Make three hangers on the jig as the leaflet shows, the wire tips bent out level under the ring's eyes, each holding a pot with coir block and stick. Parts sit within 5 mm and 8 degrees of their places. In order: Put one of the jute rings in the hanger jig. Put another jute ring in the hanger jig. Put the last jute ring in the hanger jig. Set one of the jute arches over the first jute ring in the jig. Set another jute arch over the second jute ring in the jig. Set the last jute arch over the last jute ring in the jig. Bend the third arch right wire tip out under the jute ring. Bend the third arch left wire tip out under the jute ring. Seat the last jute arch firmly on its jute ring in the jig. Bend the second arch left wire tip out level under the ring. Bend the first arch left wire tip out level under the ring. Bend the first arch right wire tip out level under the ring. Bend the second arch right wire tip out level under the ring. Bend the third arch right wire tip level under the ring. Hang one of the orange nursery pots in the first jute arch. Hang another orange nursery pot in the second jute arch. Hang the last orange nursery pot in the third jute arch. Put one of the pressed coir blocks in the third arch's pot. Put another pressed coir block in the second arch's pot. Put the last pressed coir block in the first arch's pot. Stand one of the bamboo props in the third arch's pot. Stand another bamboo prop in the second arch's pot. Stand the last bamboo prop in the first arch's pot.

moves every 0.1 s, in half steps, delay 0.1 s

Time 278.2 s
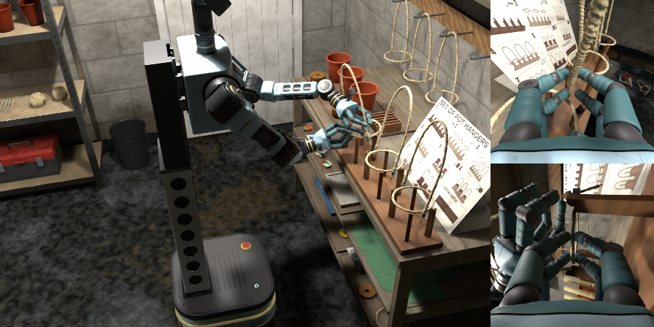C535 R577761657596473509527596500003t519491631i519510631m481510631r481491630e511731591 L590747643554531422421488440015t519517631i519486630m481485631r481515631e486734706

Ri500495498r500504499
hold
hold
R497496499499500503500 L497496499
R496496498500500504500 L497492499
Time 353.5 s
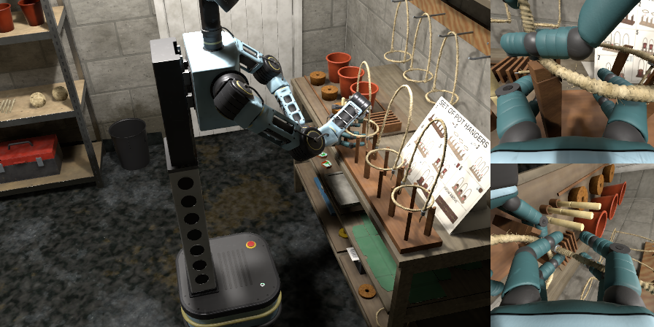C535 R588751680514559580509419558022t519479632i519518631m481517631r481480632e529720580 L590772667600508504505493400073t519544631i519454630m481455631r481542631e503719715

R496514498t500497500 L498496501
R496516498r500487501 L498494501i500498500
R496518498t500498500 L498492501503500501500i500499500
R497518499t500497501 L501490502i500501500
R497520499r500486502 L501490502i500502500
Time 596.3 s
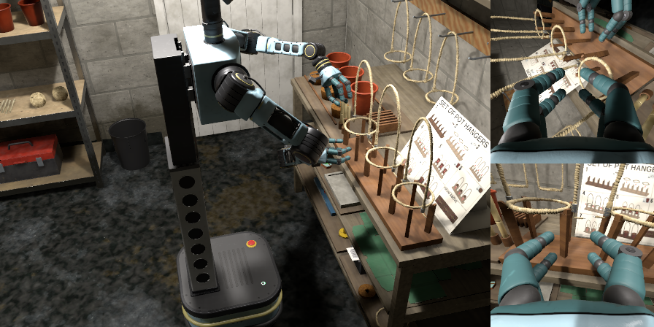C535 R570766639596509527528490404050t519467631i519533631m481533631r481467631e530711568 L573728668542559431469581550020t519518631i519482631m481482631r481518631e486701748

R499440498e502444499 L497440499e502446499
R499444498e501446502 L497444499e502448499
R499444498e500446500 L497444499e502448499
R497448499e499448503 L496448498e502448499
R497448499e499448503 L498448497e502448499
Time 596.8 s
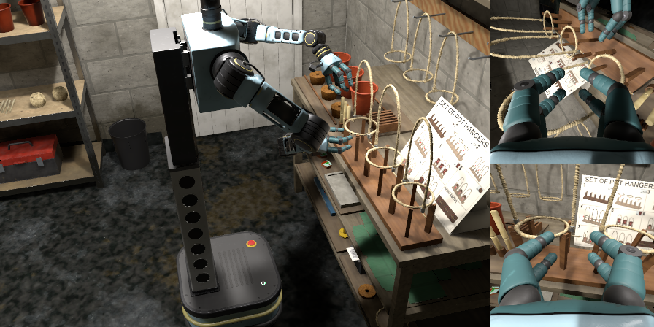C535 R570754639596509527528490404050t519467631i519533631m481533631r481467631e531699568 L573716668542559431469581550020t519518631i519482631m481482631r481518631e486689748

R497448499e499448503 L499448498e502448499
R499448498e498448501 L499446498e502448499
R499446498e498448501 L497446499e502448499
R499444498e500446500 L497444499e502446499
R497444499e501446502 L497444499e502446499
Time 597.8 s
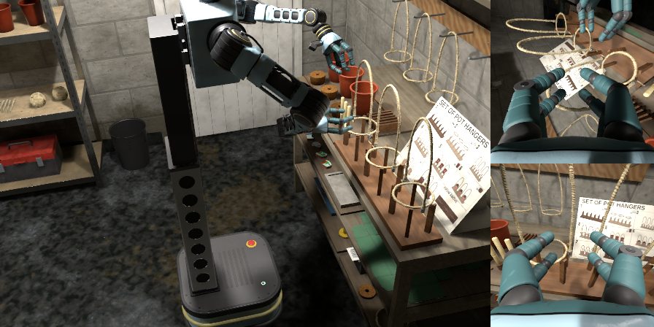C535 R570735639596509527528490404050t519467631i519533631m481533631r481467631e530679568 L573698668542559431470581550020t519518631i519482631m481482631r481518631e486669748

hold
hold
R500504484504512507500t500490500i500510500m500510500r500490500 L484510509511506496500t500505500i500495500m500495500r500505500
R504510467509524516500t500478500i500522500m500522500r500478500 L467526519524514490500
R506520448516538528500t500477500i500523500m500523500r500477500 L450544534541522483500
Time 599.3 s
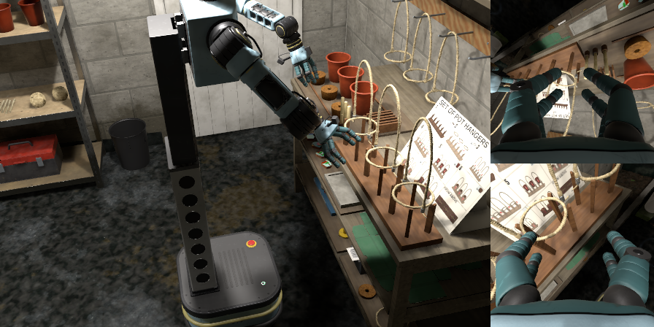C535 R566750606563568462434520427100t519442631i519558631m481558631r481442631e522684557 L543725699539590481538503592030t519523631i519477631m481477631r481523631e466659760

R451526459534570538500 L441538586568554493500
R448522468536572537500 L447532587567556495500
R448520475535572535500 L452528584564554499500
R451516485535572535500 L459522575560552499500
R454510492535572535500 L465516567554546501500
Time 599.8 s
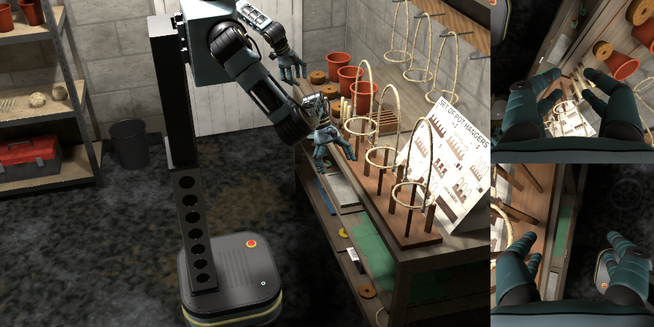C535 R556755600525588459406513469100t519442631i519558631m481558631r481442631e518685553 L533731715540591505567467567030t519523631i519477631m481477631r481523631e460655762

R459506501536572534500 L471510554545538501500
R463500508536572534500 L478506541534530503500
R470496513537570536500 L485502525522518501500
R476490519537570536500
R486484524537570536500 L497500502
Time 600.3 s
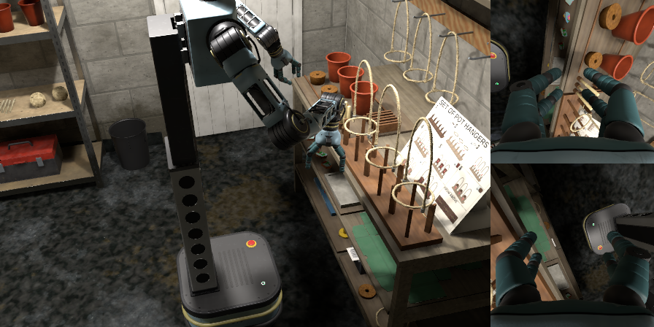C535 R547756602482597485404486524100t519442631i519558631m481558631r481442631e513687549 L528733725543588519580453538030t519523631i519477631m481477631r481523631e455652763

R495478526537572536500
R506472529539570535500
R516464530539570535500
R526458529539570535500
R538452529542568536500
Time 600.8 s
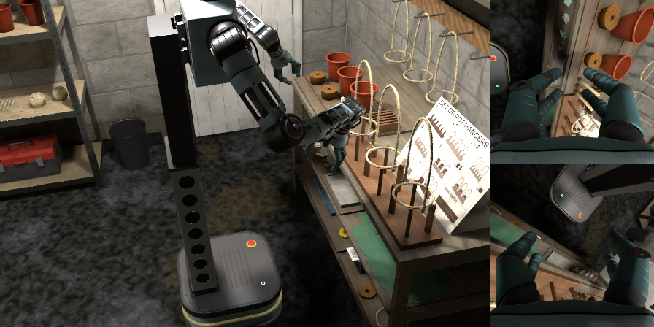C535 R547751609462590521429457556100t519442631i519558631m481558631r481442631e510688548 L529734725543588520580453538030t519523631i519477631m481477631r481523631e455652763

R546446524542568536500
R557440518545566536500
R569432511546566535500
R576428506546564535500
R577428501544558532500
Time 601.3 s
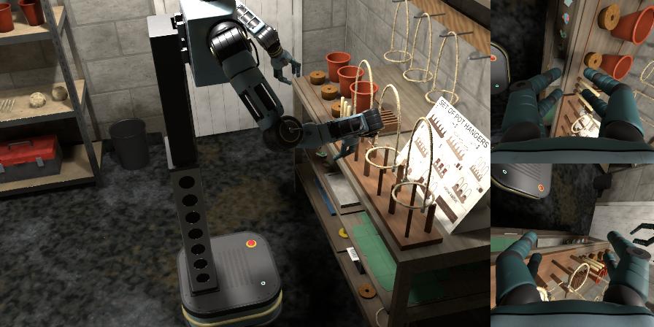C535 R560737614464563569479423560100t519442631i519558631m481558631r481442631e509690550 L529734725543588520580453538030t519523631i519477631m481477631r481523631e455652763

R572434500541552529500
R559446498535542524500
R545458497526534517500
R527472498516520511500
hold
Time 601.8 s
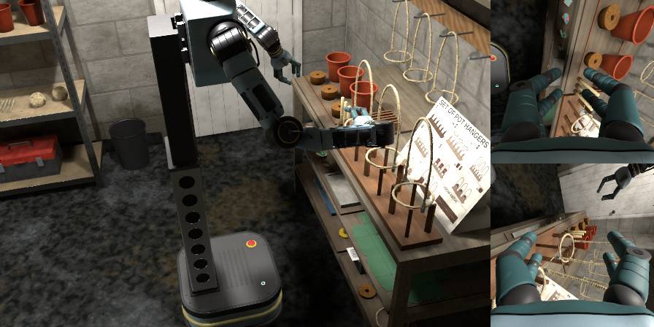C535 R572727614477541588507410543100t519442631i519558631m481558631r481442631e510690552 L529734725543588520580453538030t519523631i519477631m481477631r481523631e455652763

R504494500504504502500
hold
hold
hold
B500502499
B499509496
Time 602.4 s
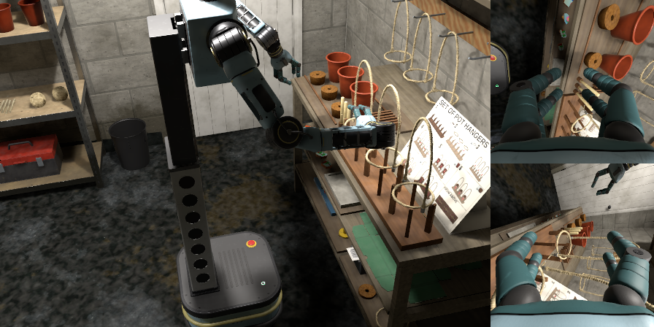C535 R574725614479538590510409541100t519442631i519558631m481558631r481442631e510691552 L529734725543588520580453538030t519523631i519477631m481477631r481523631e455652763

B498518493
B498528489
B497537485
B496545481
B496551479
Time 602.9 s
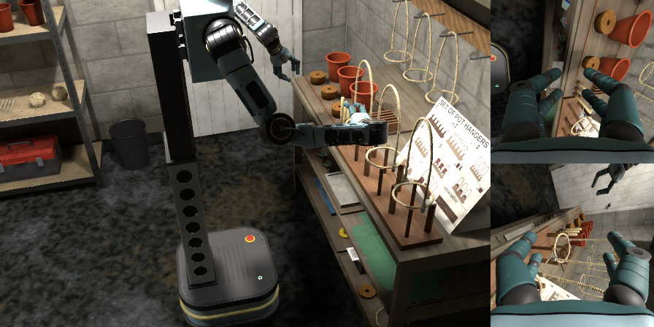C535 R570726621482538591511409540100t519442631i519558631m481558631r481442631e504691562 L528733733543588519581453535030t519523631i519477631m481477631r481523631e456652774

B496556477
B496560476
B496562475
B496562474
B495561474
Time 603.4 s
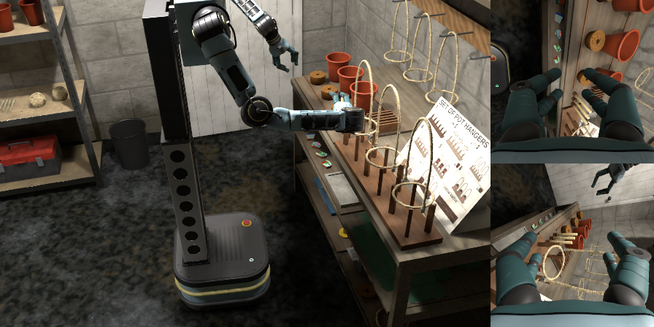C535 R560726641490538592515409539100t519442631i519558631m481558631r481442631e490691587 L529733757545588514584453528030t519523631i519477631m481477631r481523631e461652803

B495558476
B496554478
B497548480
B497542483
B497534486
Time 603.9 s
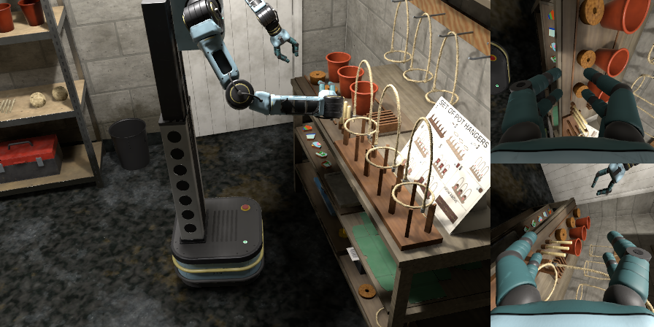C535 R553725662499538592518409538100t519442631i519558631m481558631r481442631e478691614 L532734780546588510586453521030t519523631i519477631m481477631r481523631e469652831

B498525489
B499515493
B499506498
hold
hold
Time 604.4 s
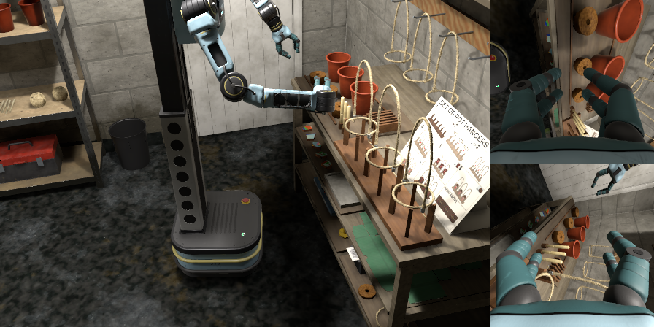C535 R550725669502538592519409537100t519442631i519558631m481558631r481442631e474690624 L534734788546588508587453518030t519523631i519477631m481477631r481523631e472652842

R497498499
hold
hold
L518502515500496500500
L540506528500494500500
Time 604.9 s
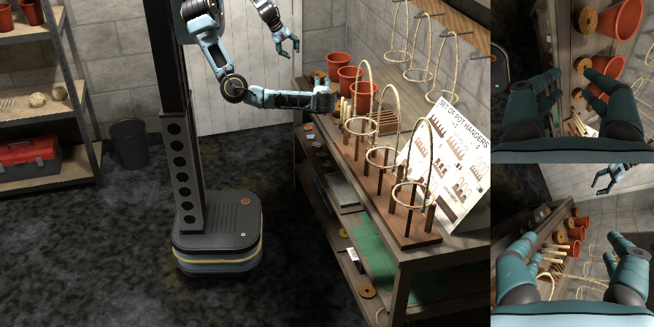C535 R550725669502538592519409537100t519442631i519558631m481558631r481442631e474691624 L534734788546588509587453518030t519523631i519477631m481477631r481523631e472652842

L566510545500490500500
L585514557500486500500
L599518569500482500500
L607518576500480500500
L611518578502480499500
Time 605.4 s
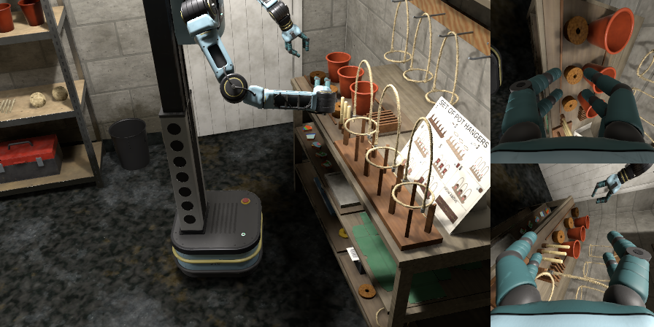C535 R550725669502538592519409537100t519442631i519558631m481558631r481442631e474691624 L547736797545589512585454524030t519523631i519477631m481477631r481523631e475654840

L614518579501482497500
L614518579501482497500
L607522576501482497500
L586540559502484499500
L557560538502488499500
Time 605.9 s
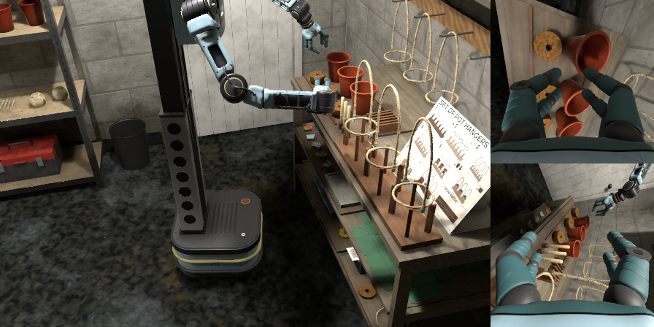C535 R550725669502538592519409537100t519442631i519558631m481558631r481442631e474691624 L571741813543589518581454535030t519523631i519477631m481477631r481523631e485659835

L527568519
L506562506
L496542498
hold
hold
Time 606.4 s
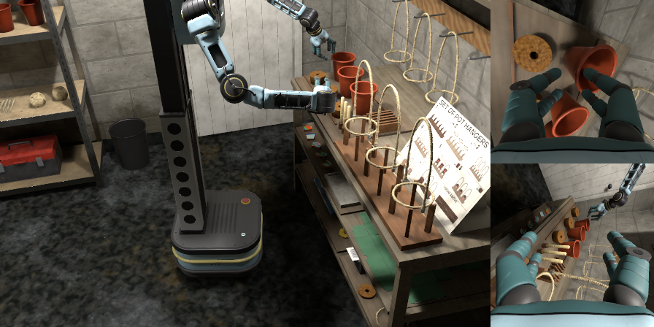C535 R550725669502538592519409537100t519442631i519558631m481558631r481442631e474691624 L578753818542588520579453539030t519523631i519477631m481477631r481523631e491666827

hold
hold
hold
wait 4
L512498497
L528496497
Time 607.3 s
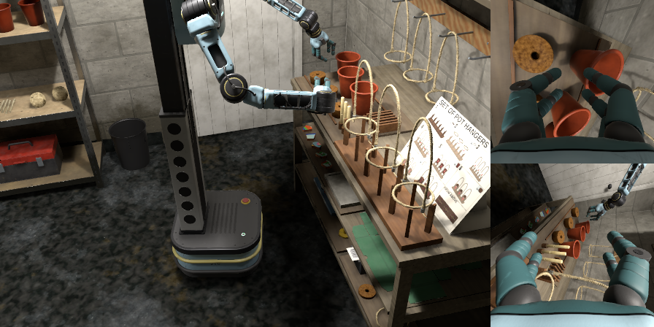C535 R550725669502538592519409537100t519442631i519558631m481558631r481442631e474691624 L578754817542588521579453539030t519523631i519477631m481477631r481523631e491667827

L543496498
L550496498500498500500
L546498499
L538496498
L522498498
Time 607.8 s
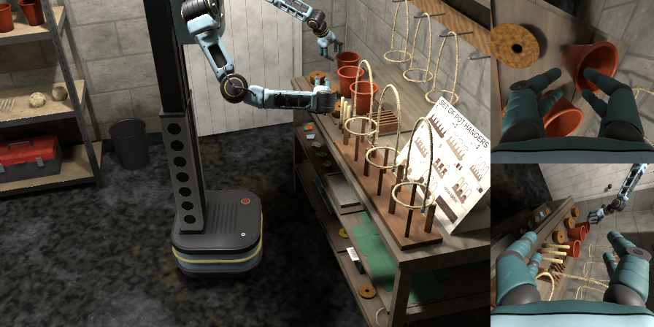C535 R550725669502538592519409537100t519442631i519558631m481558631r481442631e474691624 L587753817542588521579453540030t519523631i519477631m481477631r481523631e497668821

L511498498
hold
hold
hold
L505514504
L512532509502502499500t500495500i500505500m500505500r500495500
